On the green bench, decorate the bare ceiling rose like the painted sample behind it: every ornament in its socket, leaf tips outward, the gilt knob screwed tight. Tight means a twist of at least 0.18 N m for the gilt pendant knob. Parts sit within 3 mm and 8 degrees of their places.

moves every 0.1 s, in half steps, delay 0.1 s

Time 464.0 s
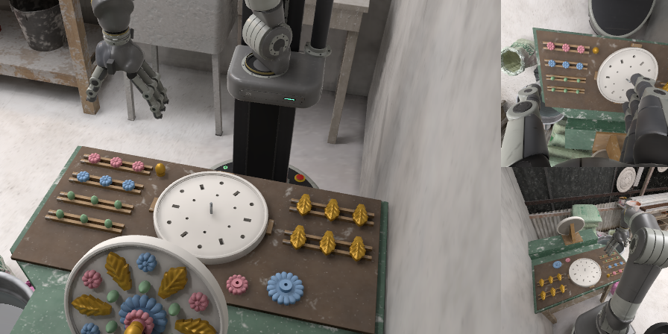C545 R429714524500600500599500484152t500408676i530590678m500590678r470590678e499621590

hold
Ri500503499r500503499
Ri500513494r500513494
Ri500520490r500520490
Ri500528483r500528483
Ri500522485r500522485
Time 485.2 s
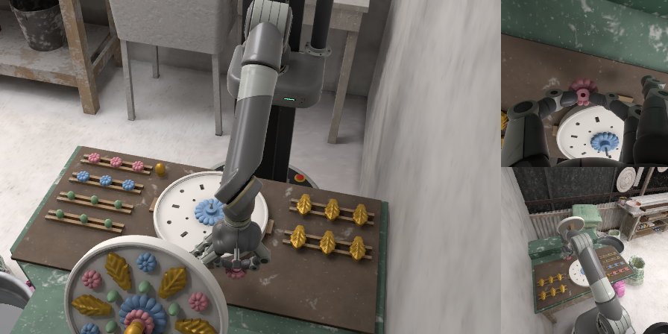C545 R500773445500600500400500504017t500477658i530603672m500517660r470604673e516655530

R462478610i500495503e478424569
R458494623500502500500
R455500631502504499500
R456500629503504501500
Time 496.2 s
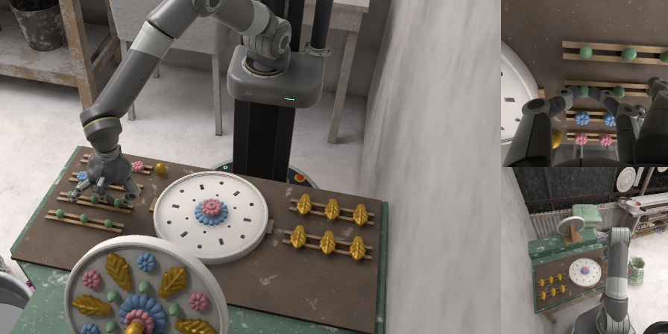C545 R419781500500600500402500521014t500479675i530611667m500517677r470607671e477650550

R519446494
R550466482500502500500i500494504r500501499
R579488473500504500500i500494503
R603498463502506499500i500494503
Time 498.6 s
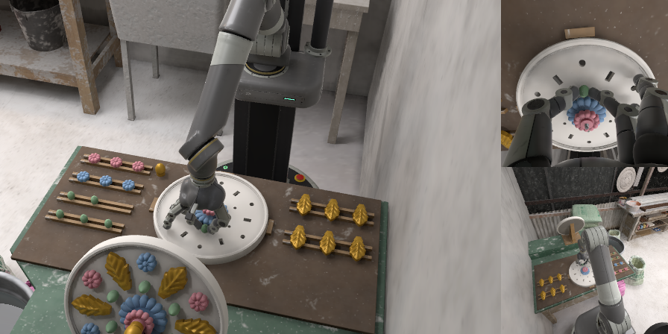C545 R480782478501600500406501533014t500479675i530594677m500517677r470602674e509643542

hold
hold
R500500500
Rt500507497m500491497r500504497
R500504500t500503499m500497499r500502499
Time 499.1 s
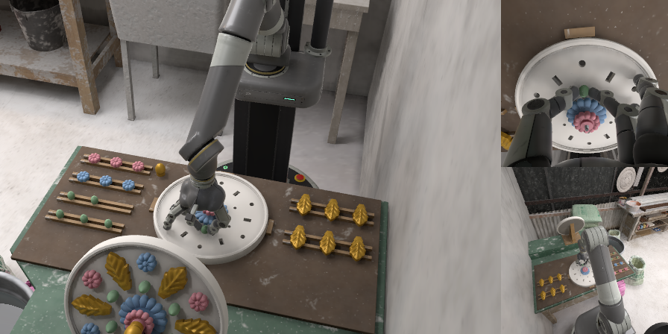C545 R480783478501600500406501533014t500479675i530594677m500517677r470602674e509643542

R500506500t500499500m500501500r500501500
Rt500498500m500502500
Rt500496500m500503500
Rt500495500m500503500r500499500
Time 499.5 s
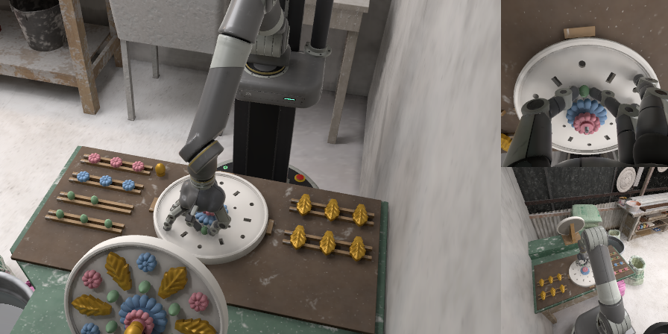C545 R480783478501600500406501533019t500477675i530594677m500519678r470602674e509644541

R500498500t500495500i500515492m500505500r500511493
R500484500t500497500i500517491m500505500r500514491
R498470501i500517490r500513491
R494458501500496500500i500516489r500508494
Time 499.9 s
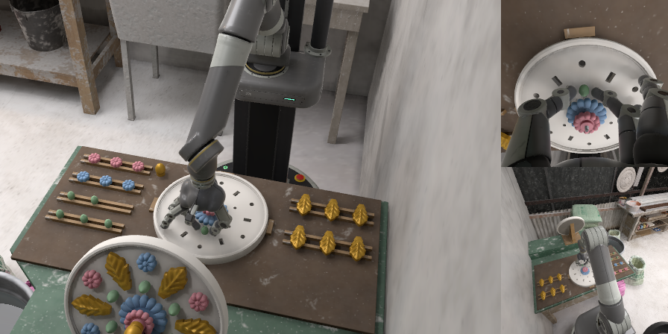C545 R480781478501600500406501533028t500473675i530608670m500524678r470613667e509642543

R480456502500486500500i500514489
R449470503500462500500r500505496
R419492505500440500500i500505495r500505496
R399502507500428500500i500503498r500505496
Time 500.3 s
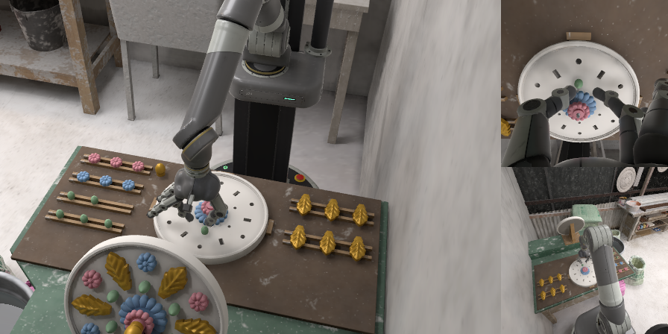C545 R470774478500600500400500506029t500473675i530623658m500525678r470618663e503640546

R393500508500422500500r500505496
R393500508500420500500r500505496
R392500506500418500500
R391500509500418500500
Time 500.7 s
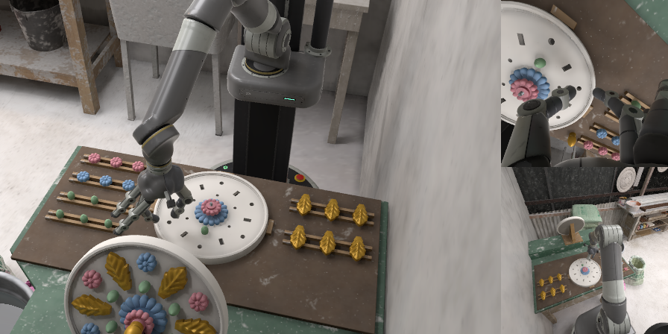C545 R445774480500600500416500446029t500473675i530625657m500525678r470623658e486645548

R391500509500420500500r500502498
R395500507498422501500
R405502506498430501500
R420502507500440500500
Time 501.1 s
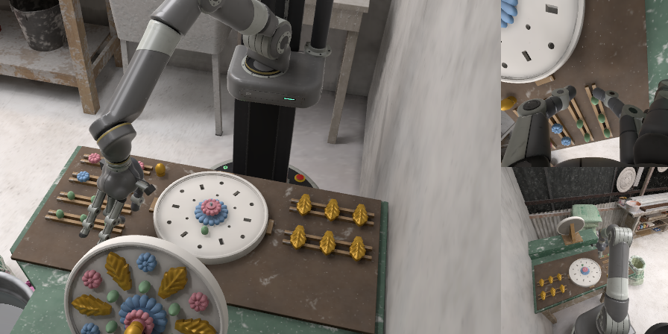C545 R422774482501600500461500408029t500473675i530625657m500525678r470623659e471653551

R448506505500462500500
R478514501498484501500
R495512498499494503500
hold
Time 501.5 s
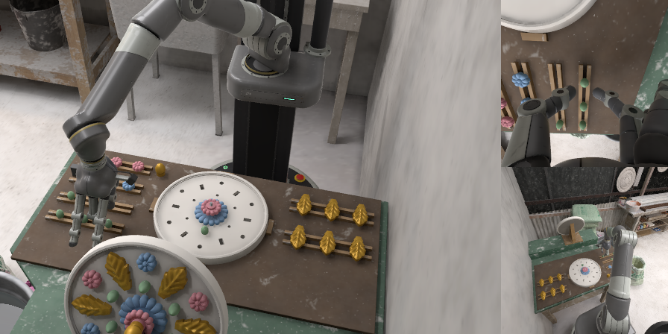C545 R415776483501600500479500402029t500473675i530625657m500525678r470623659e466657551

hold
R500510500
R502522499
R502530499
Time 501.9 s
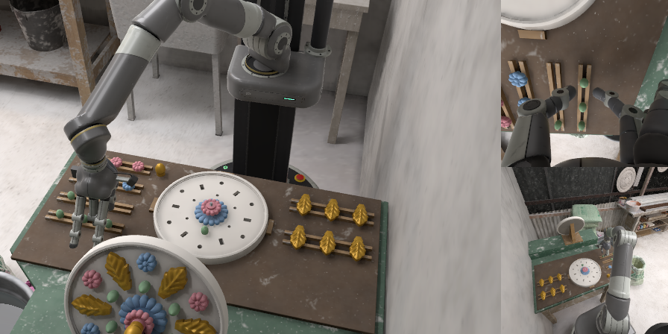C545 R415778483500600500479500402029t500473675i530625657m500525678r470623659e465658551

R502532499
R500528500
R500518500
R500508500
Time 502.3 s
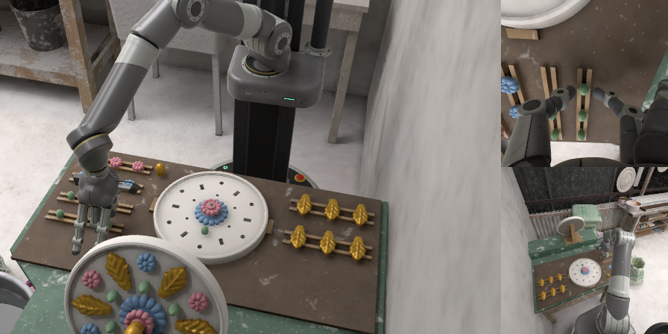C545 R415784482500600500479500402029t500473675i530625657m500525678r470623659e464661549

hold
hold
Rt500503500m500497500r500502498
R501500502t500504500m500496500
hold
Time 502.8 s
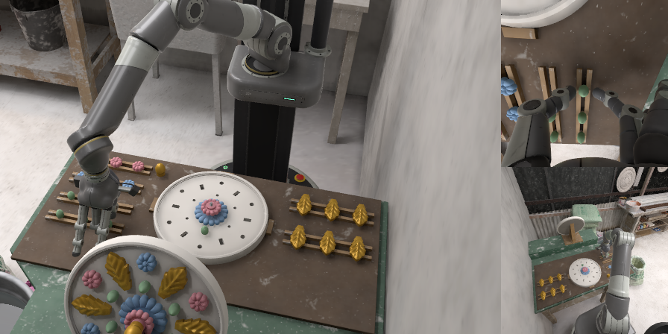C545 R415785483500600500479500402025t500474675i530625657m500523678r470622659e464661549

R500500500t500504500m500496500
Rt500504500m500496500
Rt500504500m500496500
Rt500504500m500496500
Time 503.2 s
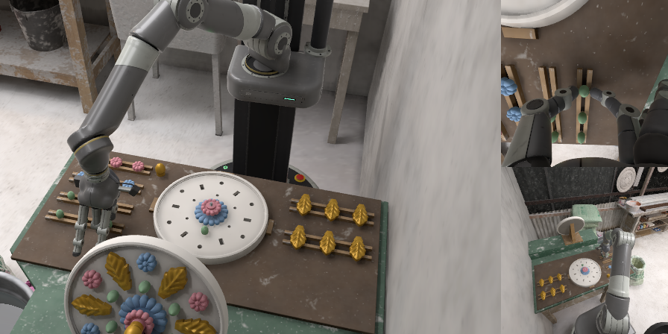C545 R415785483500600500479500402017t500478676i530625657m500519678r470622659e464661549

Rt500499500m500499500
Rt500503499i500498502m500494498r500501499
Rt500507497i500494505m500489495r500497502
Rt500509497i500493506m500486495r500493506
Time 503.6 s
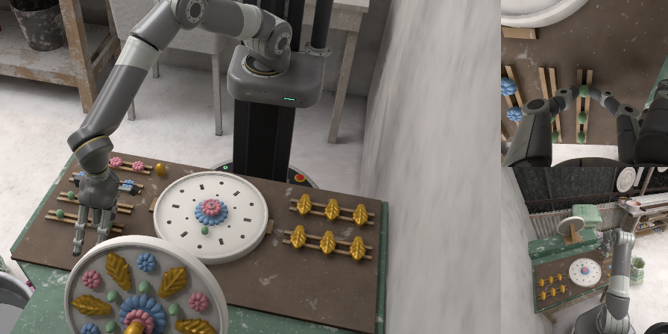C545 R415785482500600500479500402015t500479676i530623659m500517677r470620661e464661549

Ri500492506m500488496r500492506
R500498500t500509497i500492506m500488496r500494504
R500484500t500510497i500492506r500495503
R502466499i500492505r500493504
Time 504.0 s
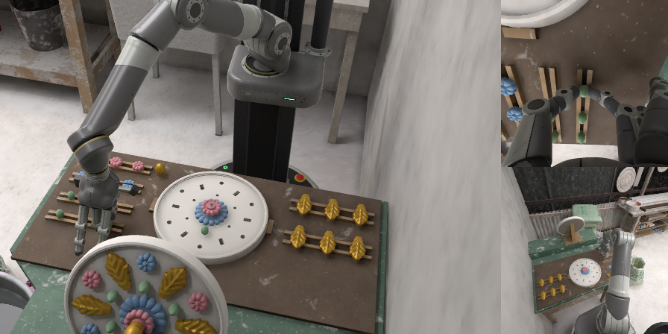C545 R415783482500600500479500402014t500479675i530613666m500517677r470610668e464661549

R510452501500496500500i500492505m500487495r500492505
R522448504500492500500i500492505r500492505
R554466507500482500500i500492505r500493504e521460523
R588488511502470499500i500493504r500496502
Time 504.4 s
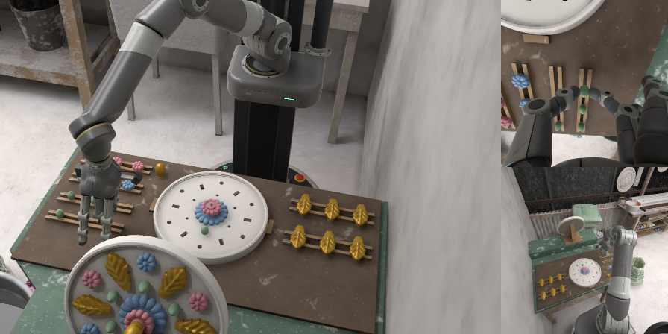C545 R424774484500600500490500401014t500480676i530602673m500517677r470601674e468653553

R613498516502460499500
R628498517500454500500r500498501
R630498518500454500500
R626500518502456499500i500498501r500498501
